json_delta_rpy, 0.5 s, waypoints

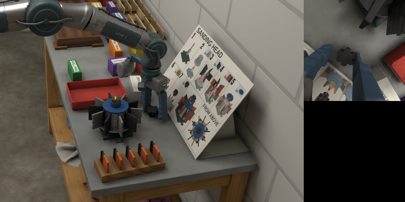R 790 27 18, 0 -1 -100, -52 85 -1, 60. Camera 291 -1296 993, 30 78 -55, 95 -31 8

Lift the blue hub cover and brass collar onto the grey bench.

{"arm": {"position": {"x": -0.5, "y": -1.4, "z": -0.1}, "rotation": {"roll": 0.2, "pitch": 0.4, "yaw": 0.1}}}
